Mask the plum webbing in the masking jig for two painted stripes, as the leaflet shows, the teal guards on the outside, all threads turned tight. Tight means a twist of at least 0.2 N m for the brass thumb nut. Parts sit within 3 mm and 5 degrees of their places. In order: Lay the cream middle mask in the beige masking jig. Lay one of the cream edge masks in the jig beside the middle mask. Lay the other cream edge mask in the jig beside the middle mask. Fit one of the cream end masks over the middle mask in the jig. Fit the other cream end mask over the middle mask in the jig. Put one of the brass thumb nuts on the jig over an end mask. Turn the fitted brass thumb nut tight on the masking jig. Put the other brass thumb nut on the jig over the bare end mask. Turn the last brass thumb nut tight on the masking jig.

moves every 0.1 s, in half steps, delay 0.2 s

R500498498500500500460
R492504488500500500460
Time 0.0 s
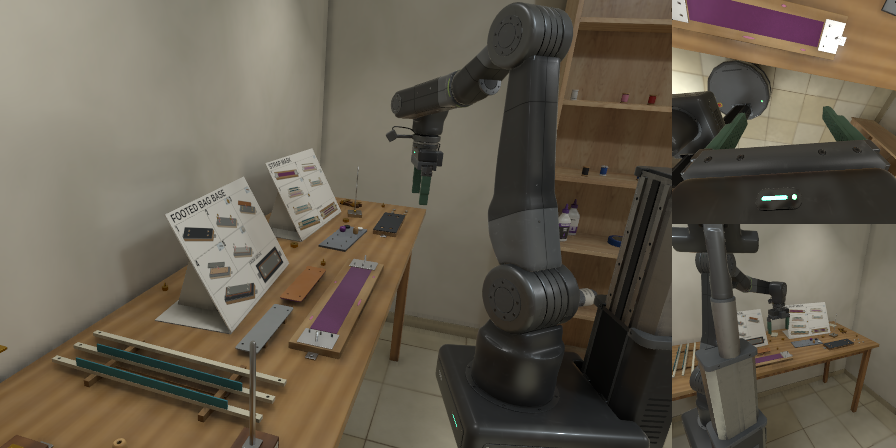C518 R558571537500600500501500600110e578479453

R482512474500502500460
R466520456500504500500
R452528438500504500460
R440536422502506500462
R432542412500508500500
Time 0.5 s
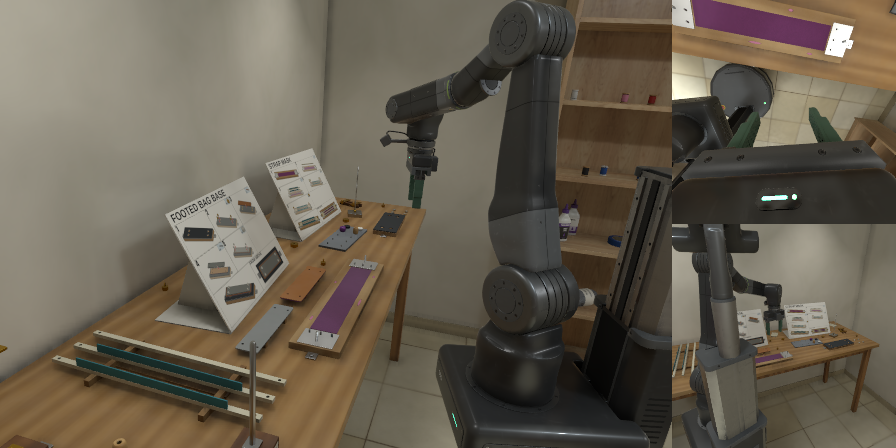C518 R552575530500600500503500600060e578479450

R428542408500508502500
R428544408500506502500
R428544406500506500500
R426544408498508500500
R426544408498508502500
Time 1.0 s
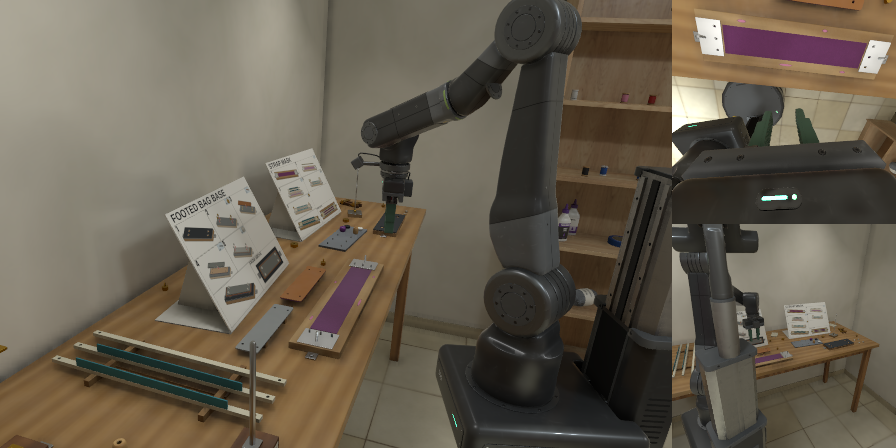C518 R534586507500600501509499600032e577478442

R428546408500508502500
R428546406500508502500
R426544406498506502500
R426544408498506502500
R426546408498508502500
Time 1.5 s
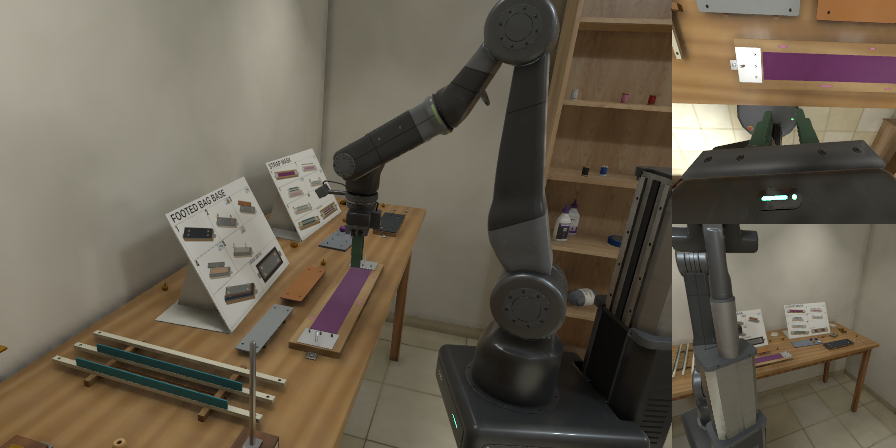C518 R515598482500600501517499599032e570478439

R428546408500508500500
R428544408500508500500
R426544408498508502500
R426544408498506502500
R430544412498506502500
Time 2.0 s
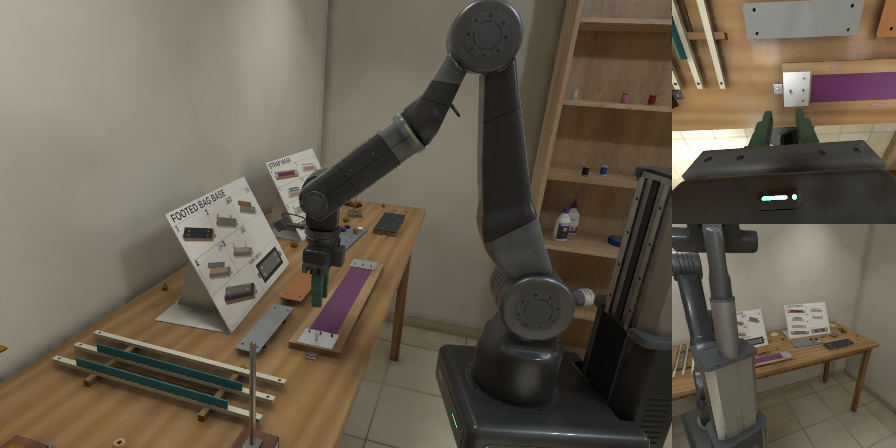C518 R496611458501600501523499597032e554482434

R434540418498506502500
R444534432498506502500
R456526446
R468518462500504500500
R480510474
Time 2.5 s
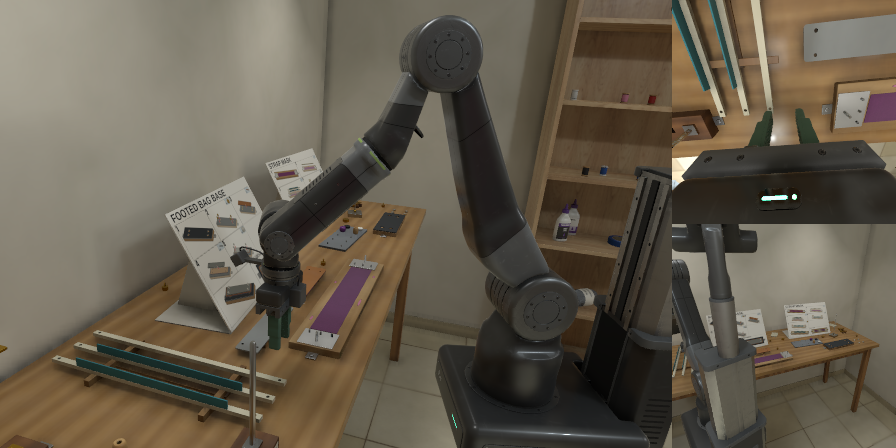C518 R479621437500600500529499596032e537490425

R490506486
R498502496498500502500
hold
hold
hold
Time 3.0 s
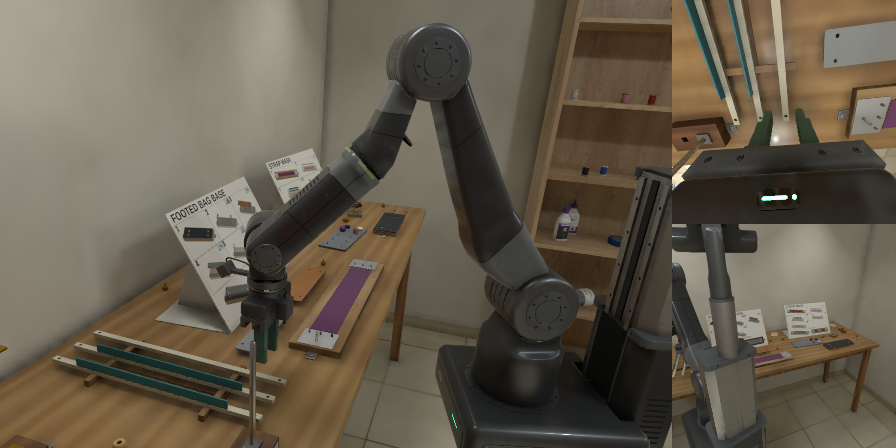C518 R475624432500600500530500595032e532493422

hold
R502498500
R504496500
hold
hold
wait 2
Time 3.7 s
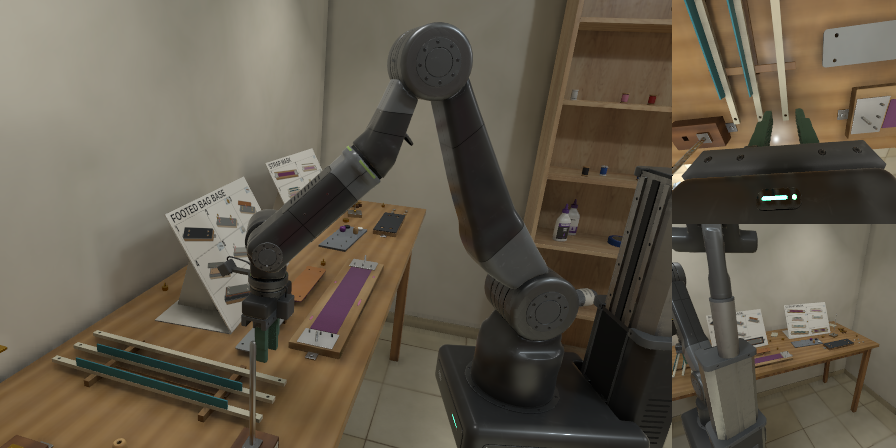C518 R475623432500600500530500595032e532492422

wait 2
R484500506
R464502512
R442506520
R426506526
R408508532
R396508534
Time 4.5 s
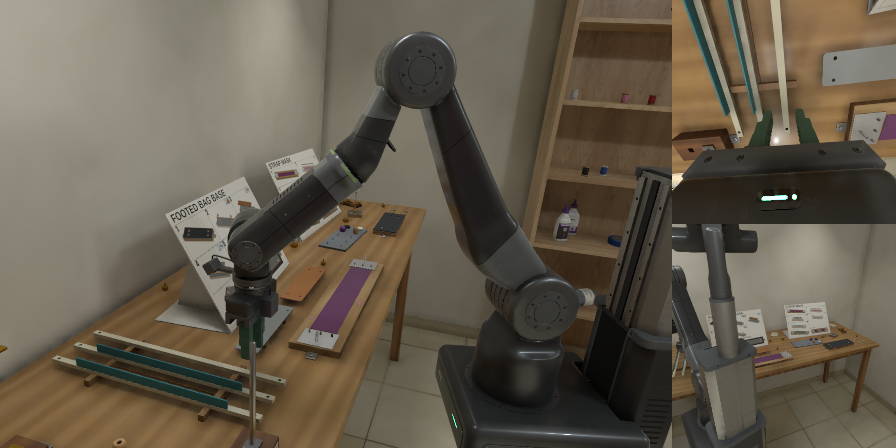C518 R466624435500600500530500595032e528495423

R396508536
R406508532
R422512526
R440518520
R462530514
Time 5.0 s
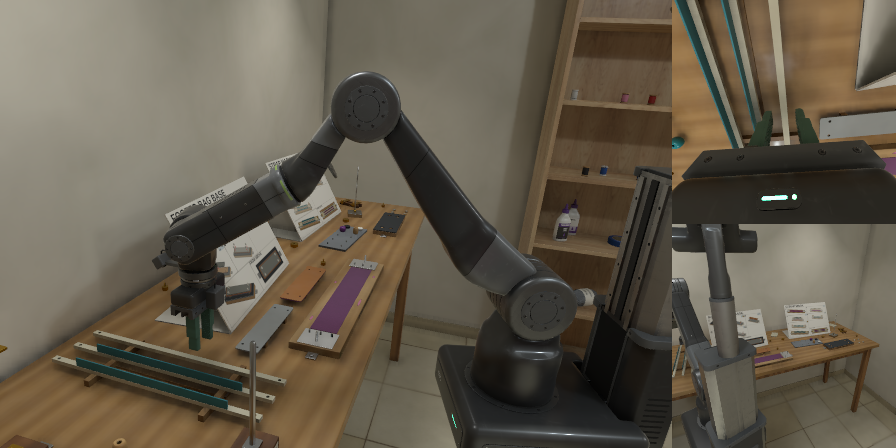C518 R439627444501600500530500595032e511509428

R482540508
R494536502
R500526500500502502468
R502514500
R502504500500500500500
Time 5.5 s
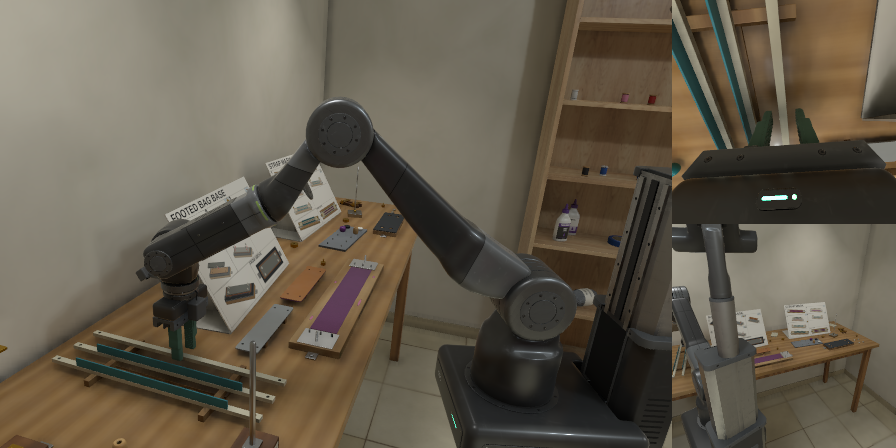C518 R432636446500600500530500595032e503519430

hold
hold
hold
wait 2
R502478500
R504456498
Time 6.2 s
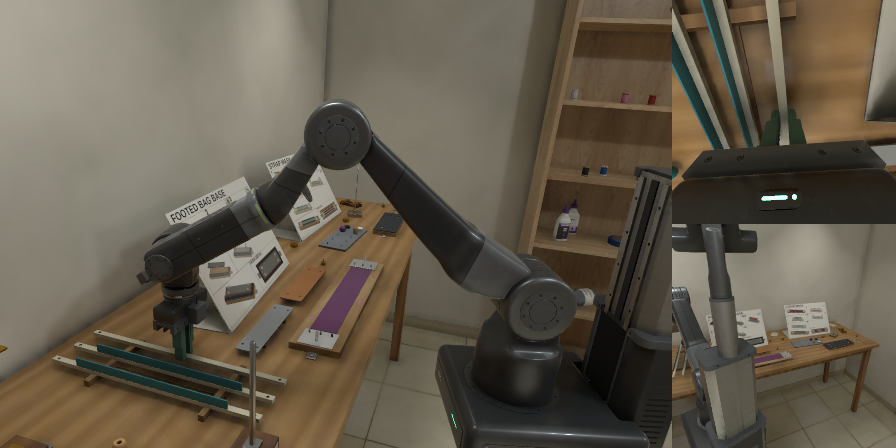C518 R432637446500600500531500595011e502520430

R514438496
R532436492500502500500
R562442484500506500500
R594454474500510500500
R614466468500512500500
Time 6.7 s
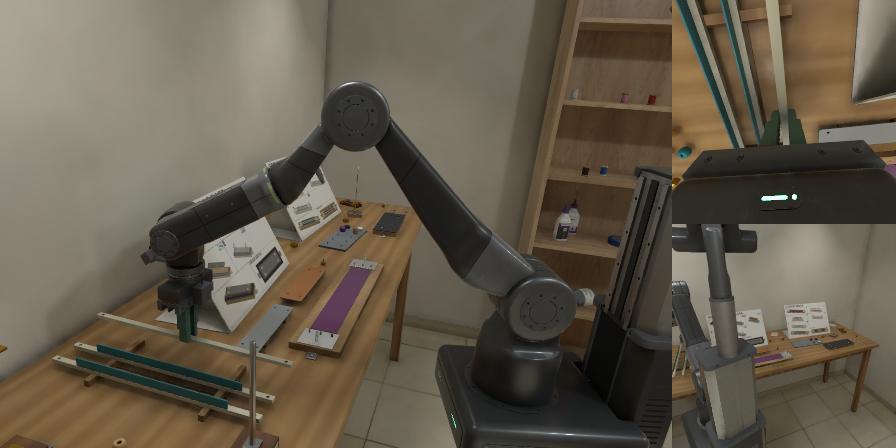C518 R436624445500600500532500595011e508512429

R622476468500514498500
R626482472500514498500
R628484480500516498500
R628486500500524500500
R622488524500534500500
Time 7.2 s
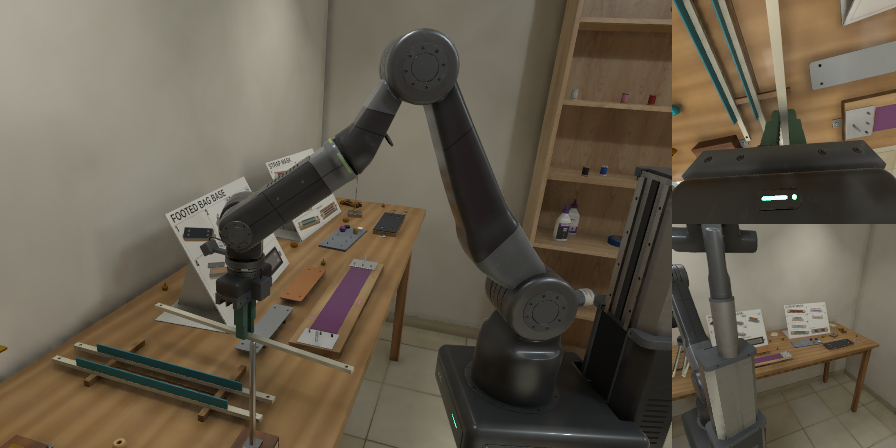C518 R467617437500600500543500590011e529494426

R610494556500542498500
R594498582500550498500
R572502602500552500500
R554506616500552500500
R540510624502552498500
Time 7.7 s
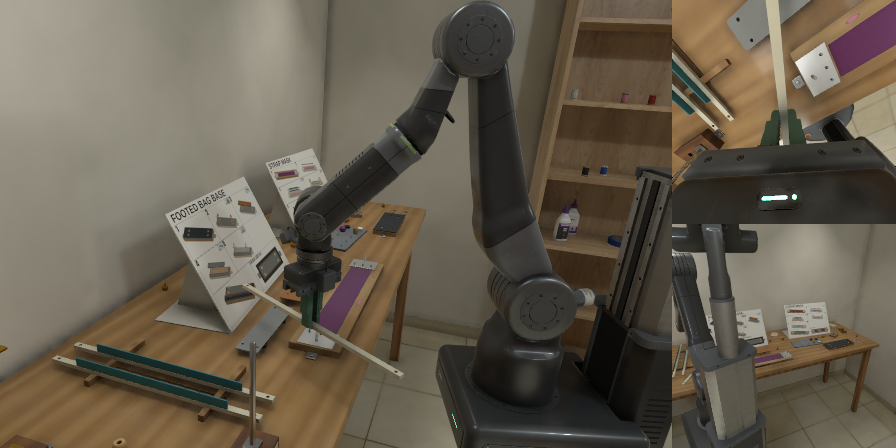C518 R496615450500600500573500569011e548484430

R532510626502554498500
R528510628502552500500
R526510630502552500500
R526512630502552500500
R526512626502552500500
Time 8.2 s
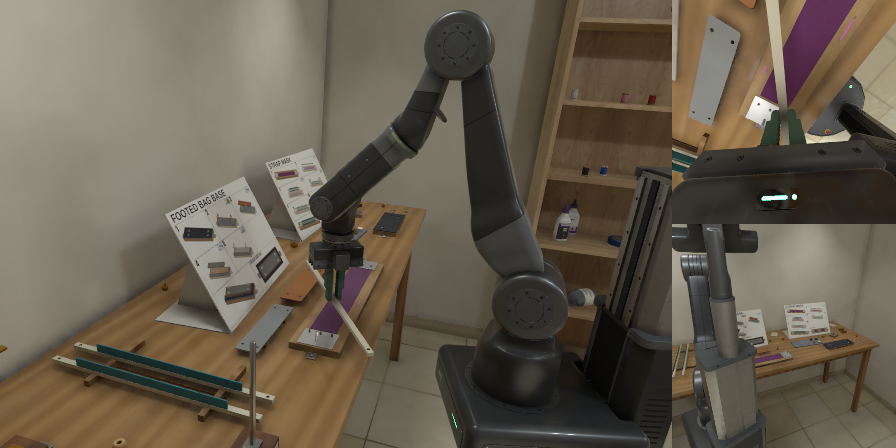C518 R505618480500600499595500531011e549485445

R526512616502548500500
R522514604502542498500
R518518584502532498500
R514522564502524500500
R510530542502518500500
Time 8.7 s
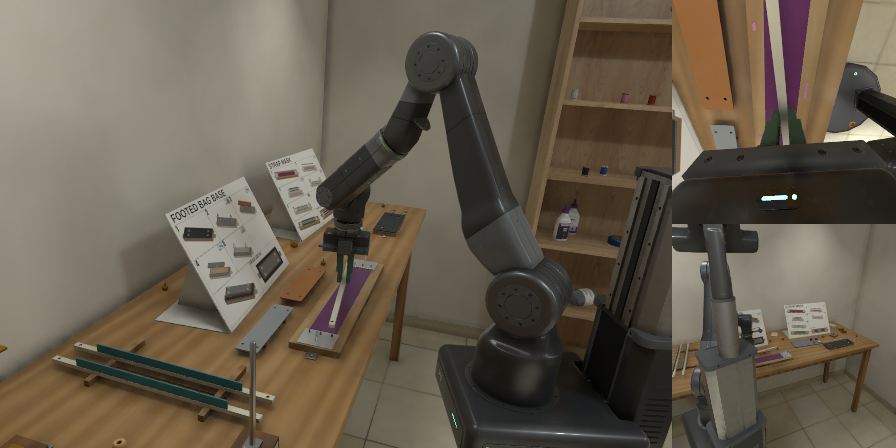C518 R512622513500600500599500484011e546491463

R506536528500512500500
R502532514500506500500
R500522504
R502510498
hold
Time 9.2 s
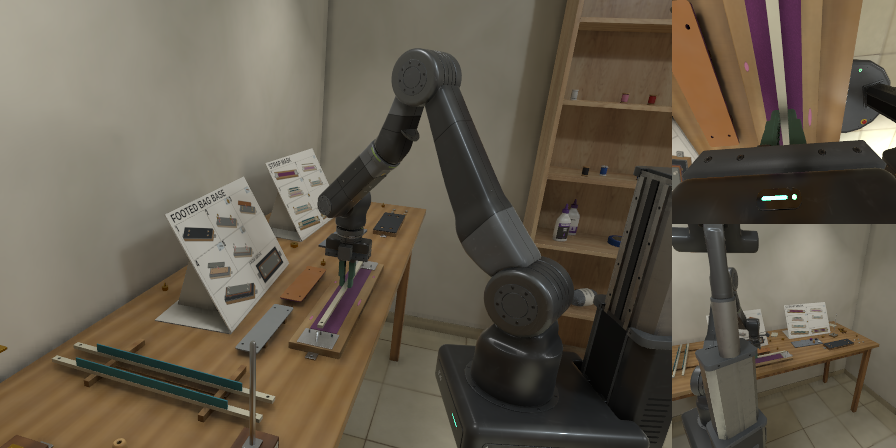C518 R514630522500600500596499472011e542497473

hold
hold
hold
hold
R500498498
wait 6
R500502496
R500506496
R500510498
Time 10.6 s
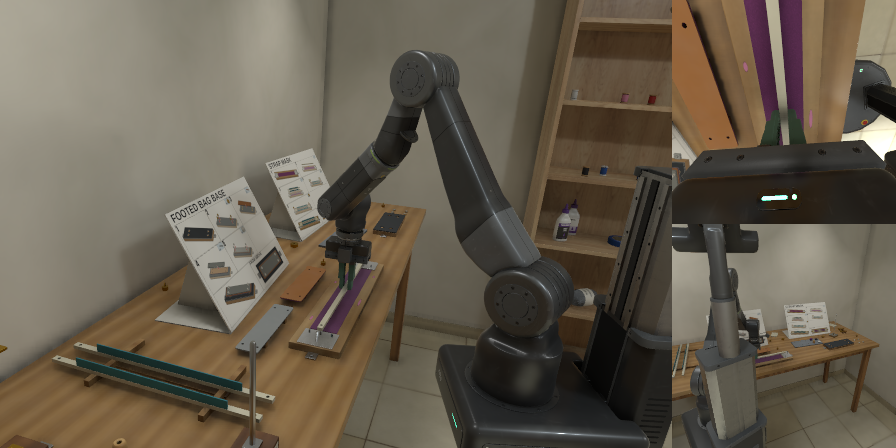C518 R514631522500600500596500472011e541498474

R502512498
R502512498
R502512498
R500510498
hold
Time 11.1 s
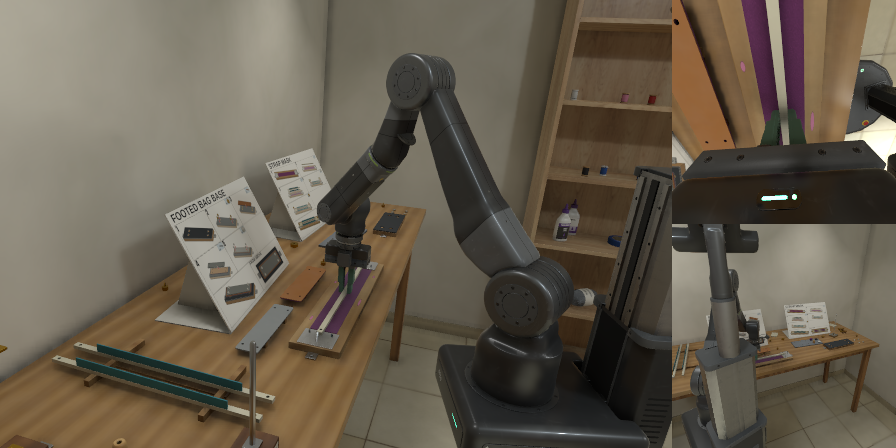C518 R514634522500600500596500472011e540500475

hold
R500502498500500502510
R500502498500500502508
hold
hold
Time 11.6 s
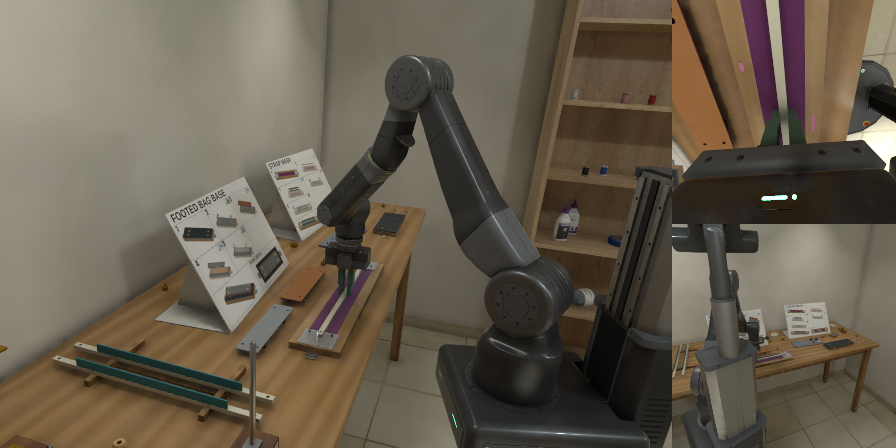C518 R514635522500600500596500472011e539500476

R500502498500500500500
hold
hold
hold
R502486498
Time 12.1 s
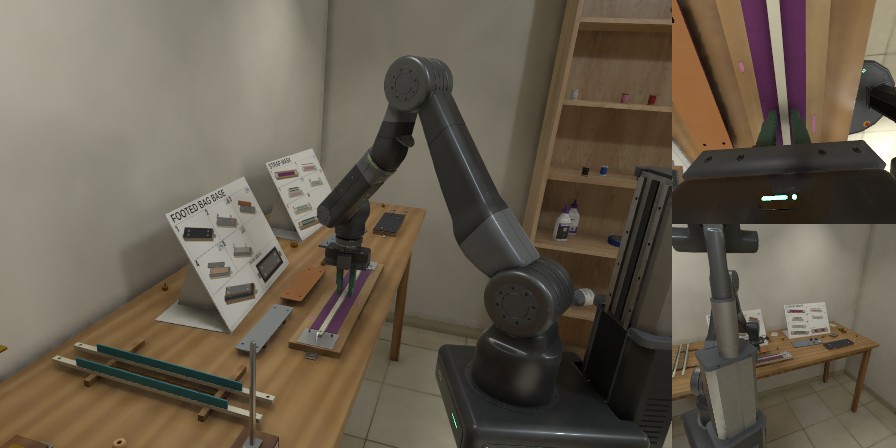C518 R513636522500600500596500472019e539501476

R502468498
R500454494500498500500
R496450486500496500500
R488456466500488500513
R478466440500476500500
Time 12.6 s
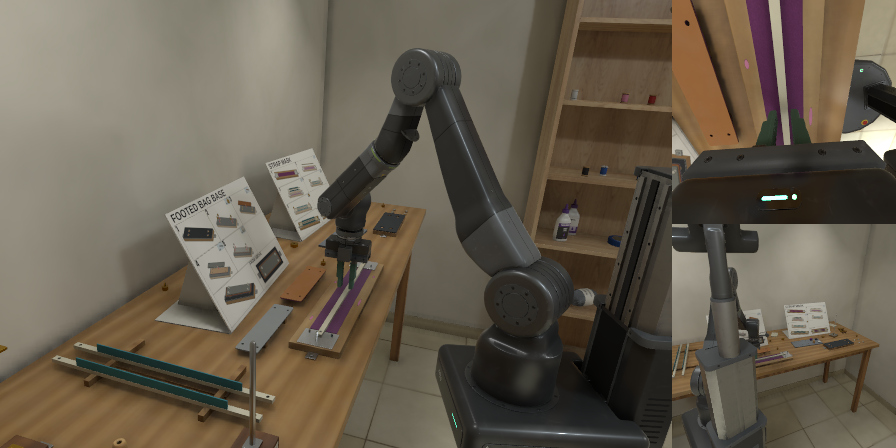C518 R513629521500600500596500473019e542497473

R466478414500468500500
R458490396500460500500
R456498388500456500500
R456500386500456500500
R456500386500456500500
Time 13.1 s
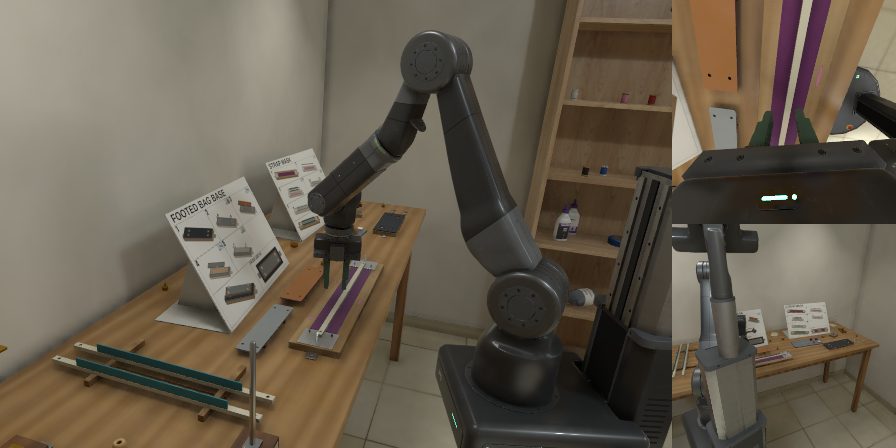C518 R505623501500600500600500500032e543491460

R454500386498456500500
R454502384498456500500
R454502384498456500500
R454500386500454502500
R454500386498454502500
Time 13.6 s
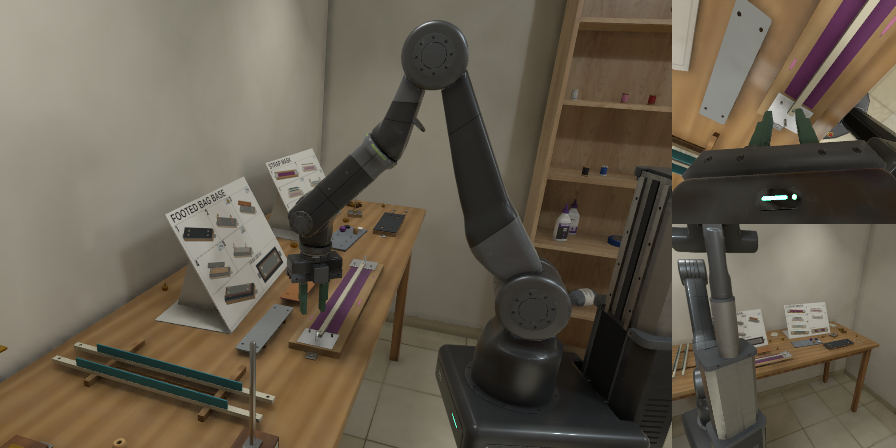C518 R493623471500600501592499540032e539489443

R454502386498456500500
R454502386498456500500
R454500386500456500500
R454500386500456500500
R456502392498458500500
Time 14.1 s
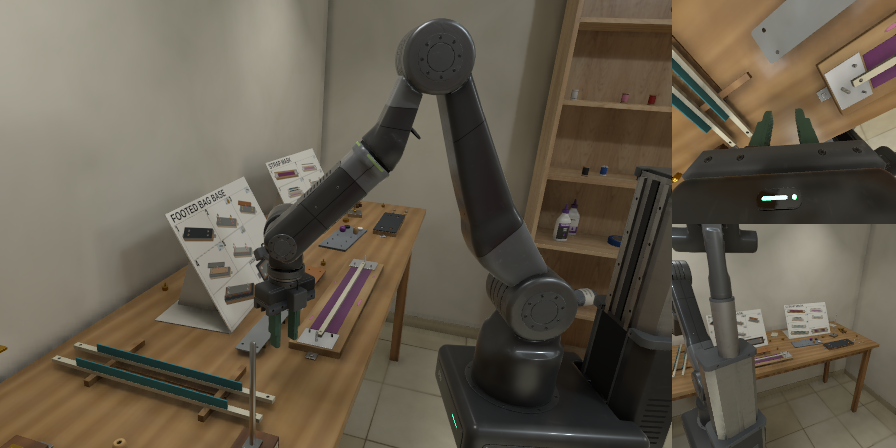C518 R480623440500600501568499573032e535491428

R460502402498460500500
R466500416498466500500
R472500432498474502500
R480500450498480502500
R488498468498488500500
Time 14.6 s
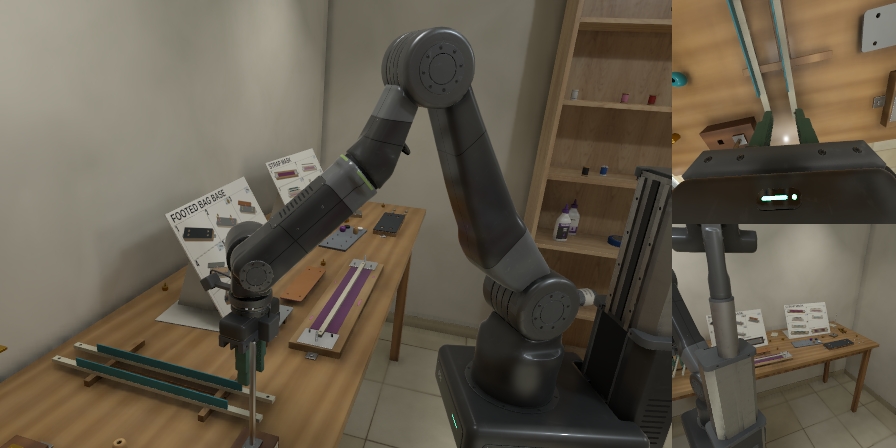C518 R470624414500600501538499592032e530495414

R494498484500494500500
hold
hold
hold
hold
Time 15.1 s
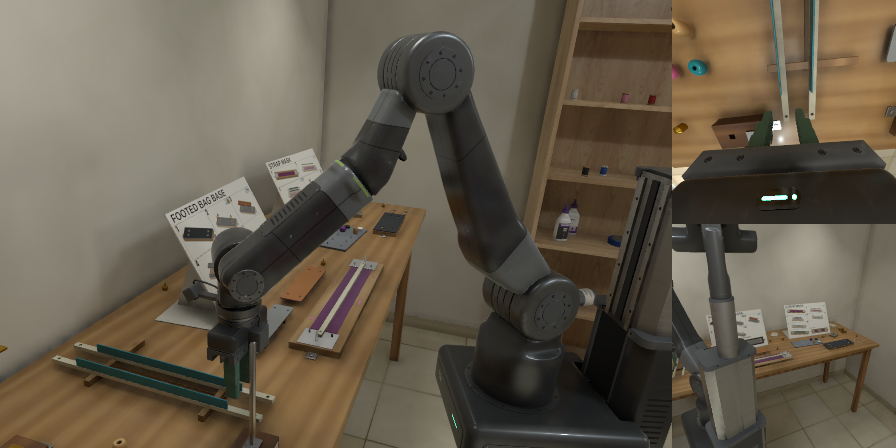C518 R467624408500600501530499595032e529496410

hold
R502500504
hold
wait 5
R486500508498494500500
R466500514498488500500
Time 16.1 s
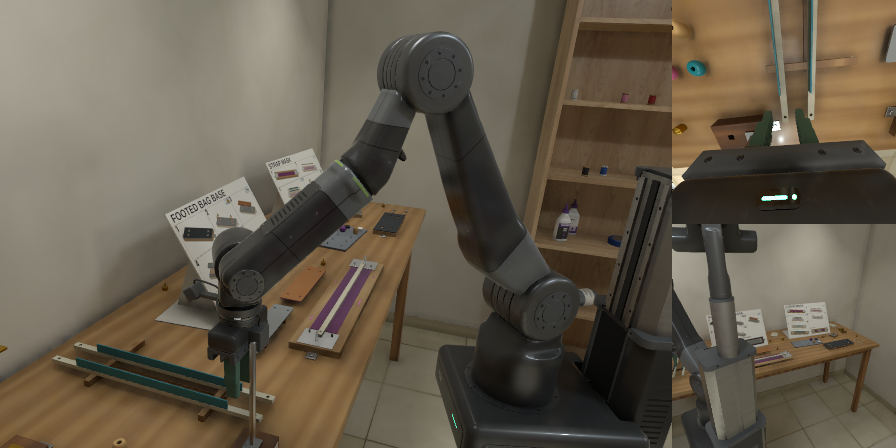C518 R467624408500600501531500595032e529496410

R444504522500488500500
R426504526500492500500
R408508532500498500500
R396508536500504500500
R398508534500508502500
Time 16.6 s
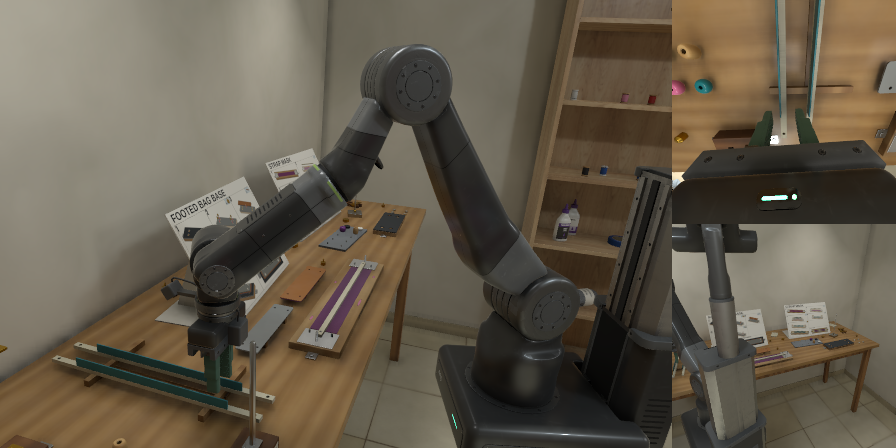C518 R456625412500600500523500597032e522501412

R406508530500508502500
R422510526500508502500
R440518520
R464530512500504502500
R482540506
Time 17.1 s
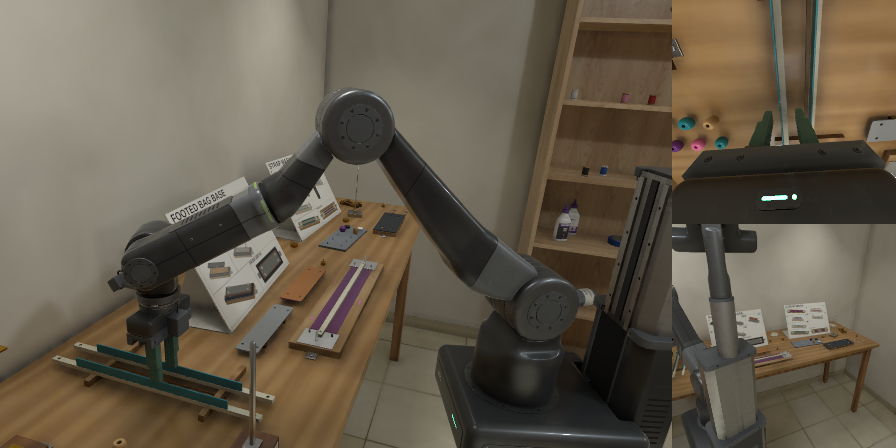C518 R430628421500600500529500596032e506516416

R494536502
R498526500500500500468
R502514500
hold
hold
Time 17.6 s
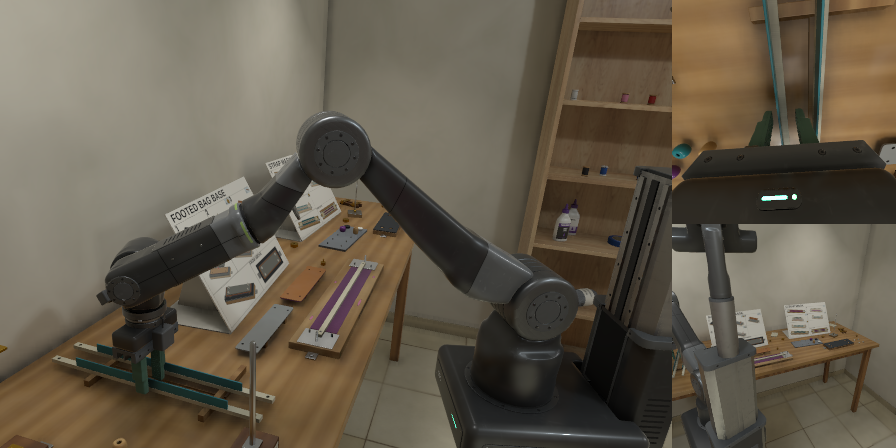C518 R424636422500600500531500595032e500524417

hold
hold
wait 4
R502498498
hold
hold
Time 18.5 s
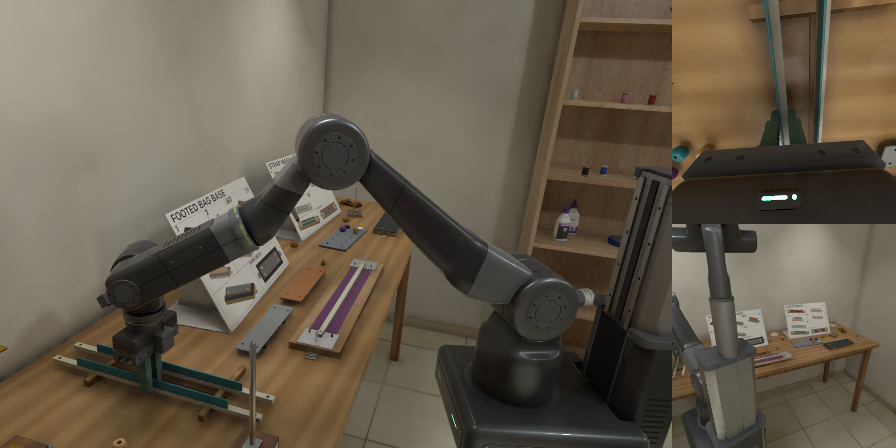C518 R424637422500600500531500595011e500524417

hold
R502478500
R502458502
R508444506500496500500
R518444516500492500500
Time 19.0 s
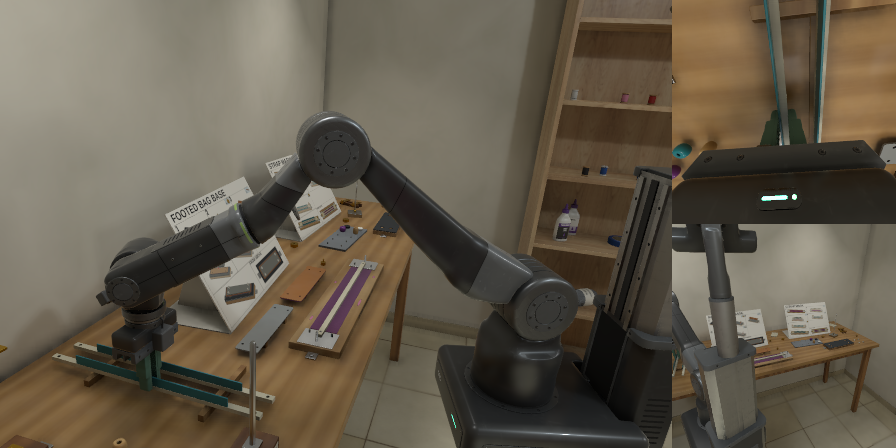C518 R424634422500600500530500595011e500524416

R538450538500482500500
R560462562500472500500
R576478578500466500500
R584490586500462500500
R586498588502460500500
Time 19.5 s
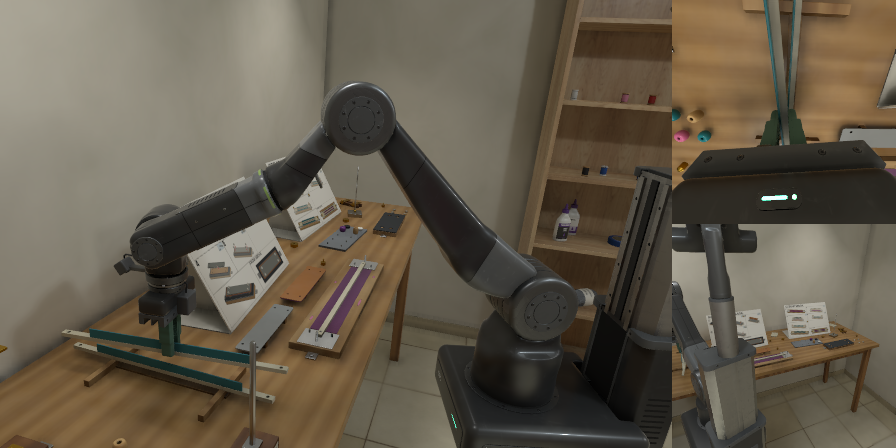C518 R434622432499600499515501599011e509512421

R586498590502458500500
R588498588502458498500
R588498588500458498500
R588498588500460500500
R588498588500460500500
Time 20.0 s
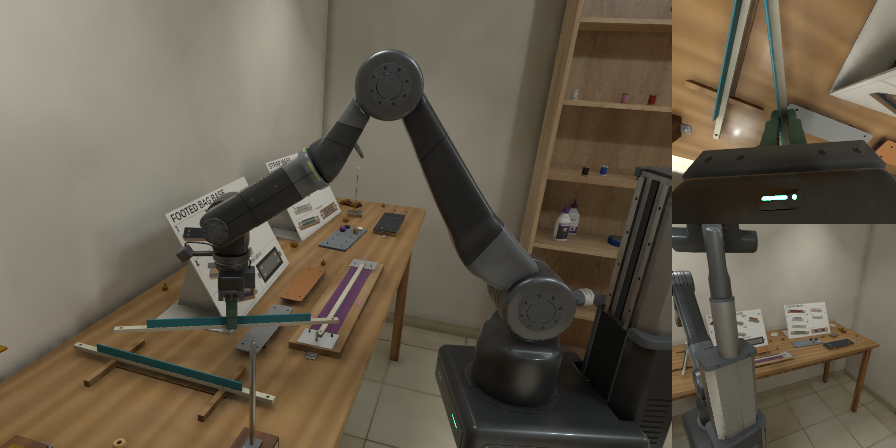C518 R457622455500600500476500597011e520501433

R588498588502458500500
R586498588502458500500
R588498588502458498500
R588498588502458498500
R586500588502460500500
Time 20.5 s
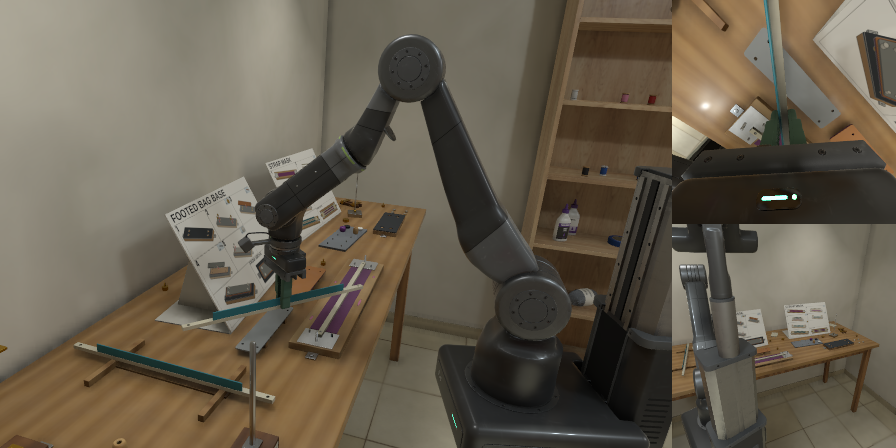C518 R479622479499600499442500581011e531494445

R586498588500460500500
R588498588500458498500
R586498586502460500500
R578502578502464500500
R568504566502468500500
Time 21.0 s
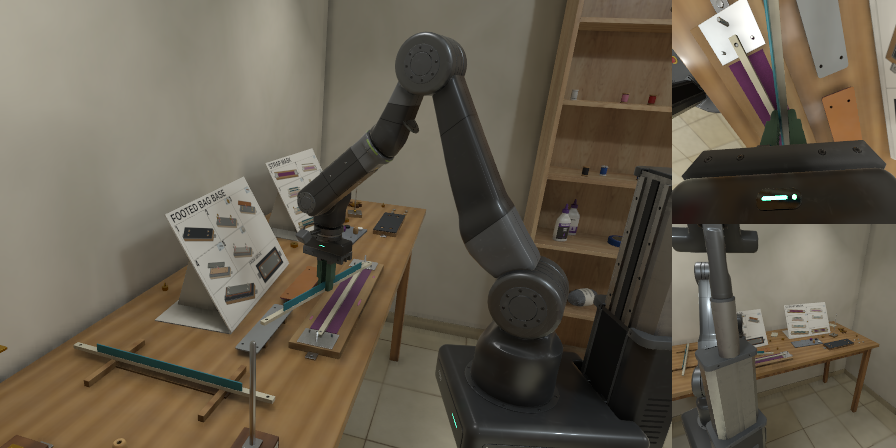C518 R502622503500600499415500553011e541492458

R552510552502474498500
R540518540502480498500
R526528528500486500500
R518534518500492500500
R510530508
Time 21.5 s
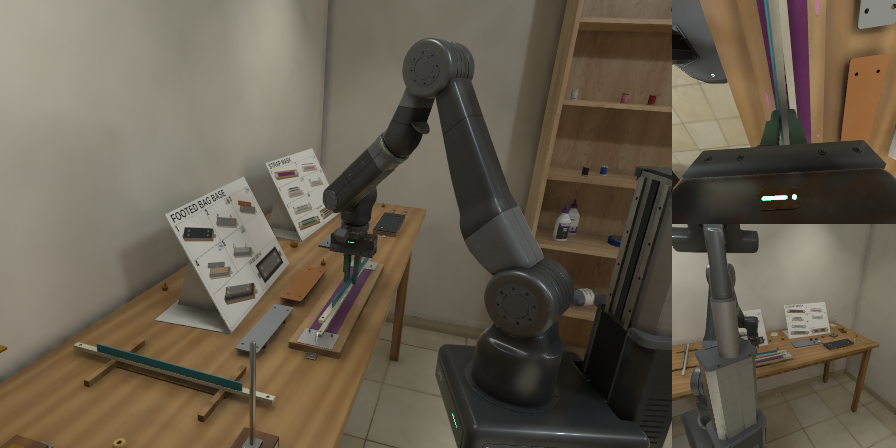C518 R516625518500600500405500532011e546493469

R504520500
R502510498
hold
hold
hold
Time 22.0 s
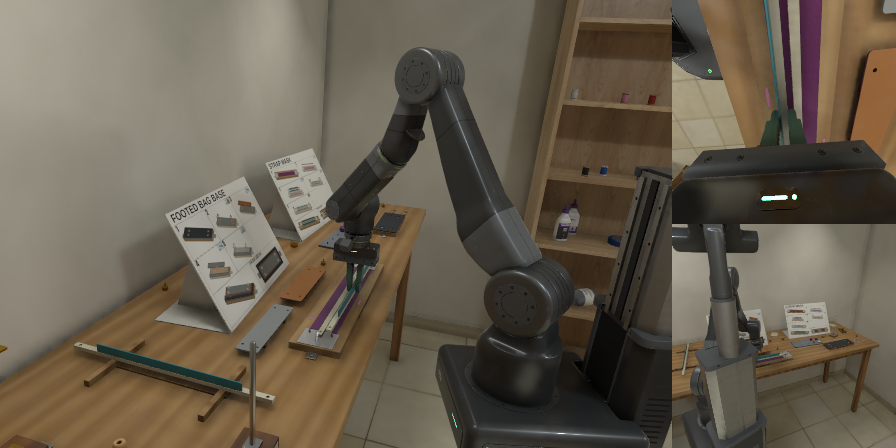C518 R519632520500600500404500528011e543497474

hold
hold
R500498496
hold
R500498498500498500500
hold
R502498498
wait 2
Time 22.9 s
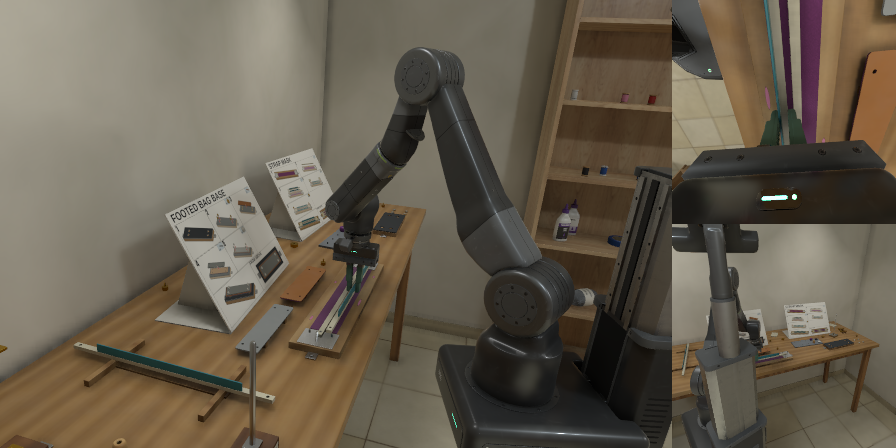C518 R519632520500600500404500528011e543497474

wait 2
R504500498
R508504498
R508508498
R504510498
R500512498
R500512498
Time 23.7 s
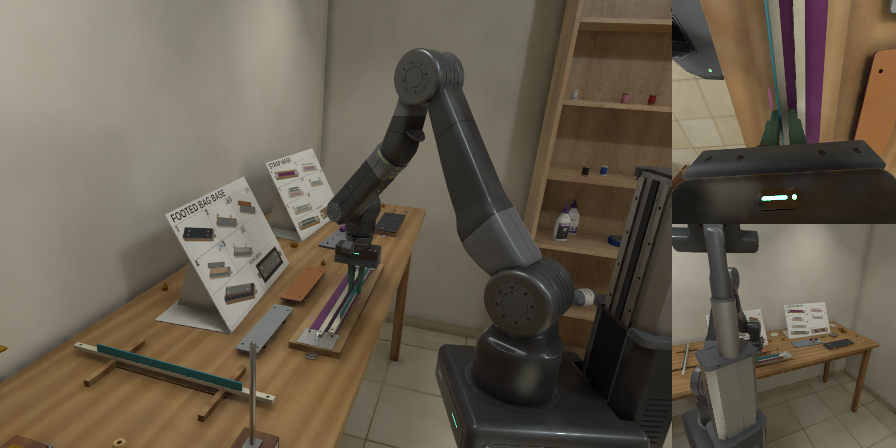C518 R520633520500600500404500528011e543497474

R502508498
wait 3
R500500498500502500510
R500500498500502500506
hold
hold
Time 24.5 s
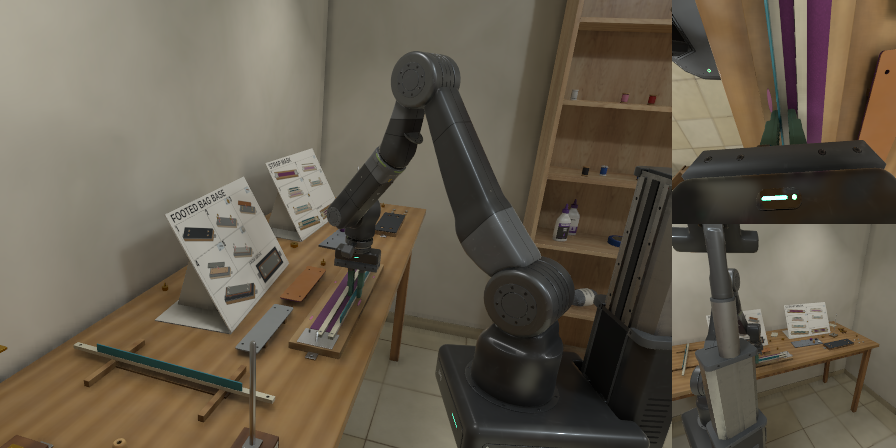C518 R520635520500600500404500528011e542499475

R502496498
R502480500
R500460498
R496450490500502502500
R492450478500508502515
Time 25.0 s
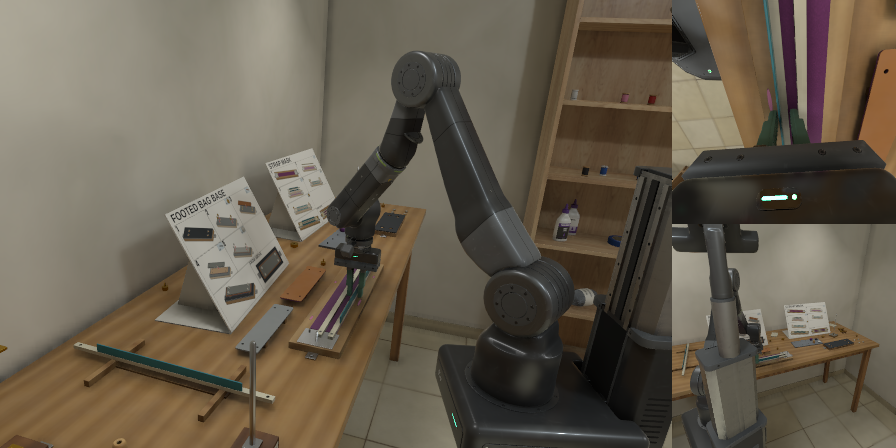C518 R520635520500600500404500528017e543498475

R480460452500522500500
R466470426500534498500
R454484404500542500500
R448494394500548500500
R446500388500550500500
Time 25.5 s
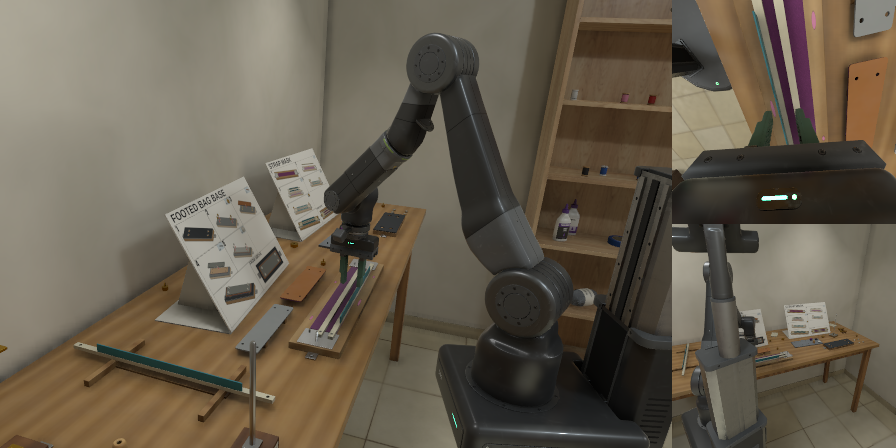C518 R515623511500600500409500542032e547491464

R446502388500550500500
R448502388498552502500
R448500388498552502500
R446500388498550502500
R446502386498550500500
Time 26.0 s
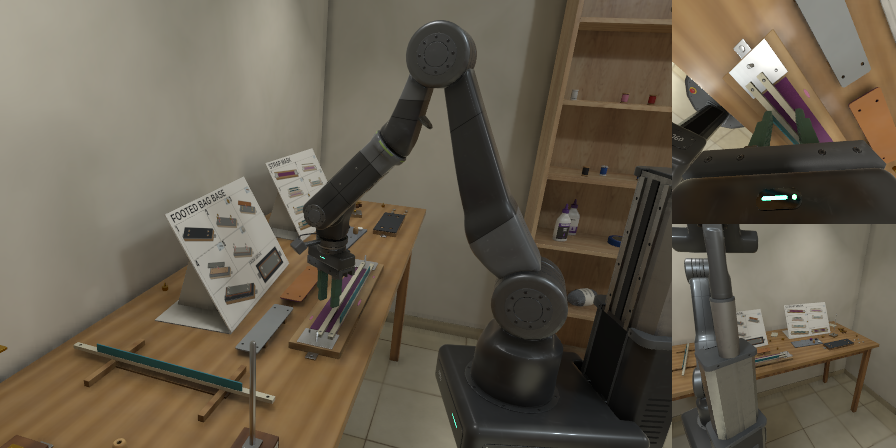C518 R501623482500600501438500578032e542488447

R446502386498552500500
R446500388500552500500
R446500388500550502500
R446502390498550502500
R450502398498548502500
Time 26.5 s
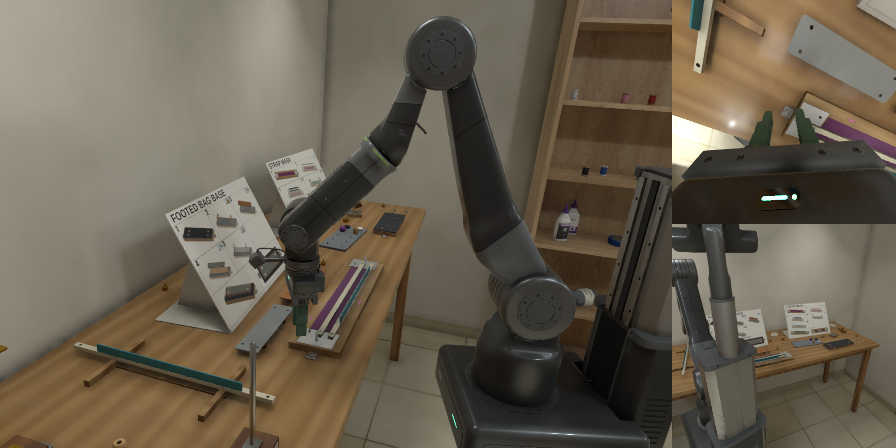C518 R487623452500600501480499598032e537489432

R454502408498542500500
R462500424498534500500
R472500440498528500500
R482500460498518502500
R490498476498510502500
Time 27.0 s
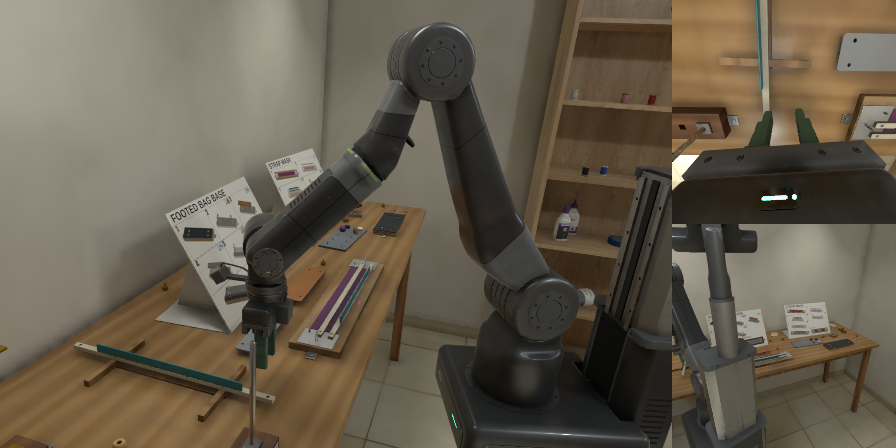C518 R474624426500600501521499598032e532493419

R496498490500506500500
R500500498500502500500
hold
R502498502
hold
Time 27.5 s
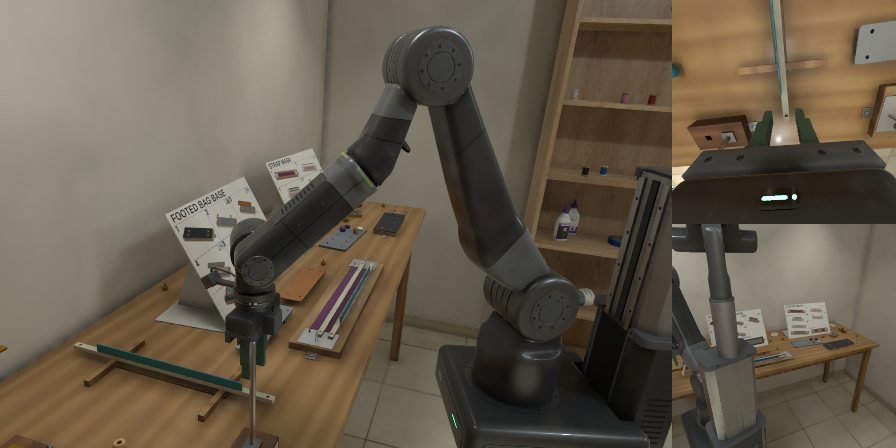C518 R471624420500600500530500595032e531494416

hold
R502500502
R502500504
hold
hold
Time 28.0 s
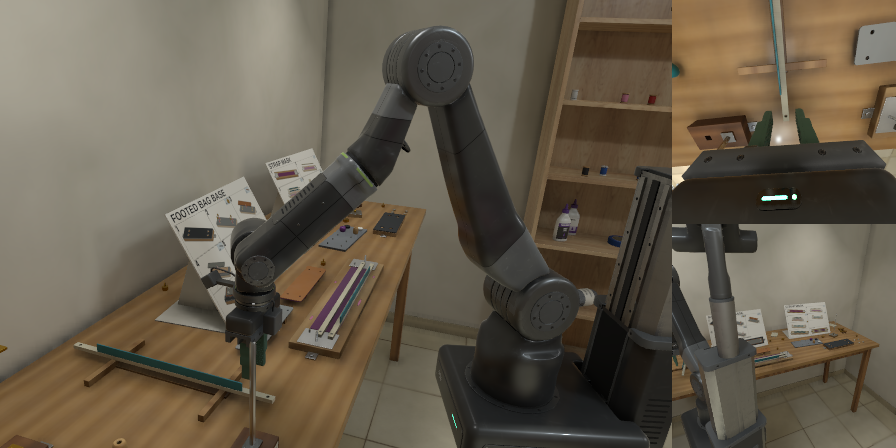C518 R471624420500600500530500595032e531494416

R502498500
hold
R502498500
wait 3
R486500506
R466502512
R442504520
R424506526
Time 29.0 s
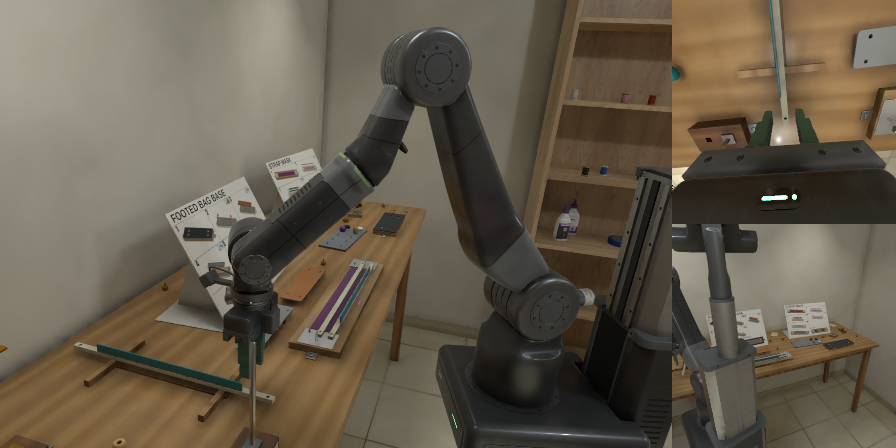C518 R469624421500600500530500595032e530495417

R408508532
R396508534
R396508534
R406508532
R424512526
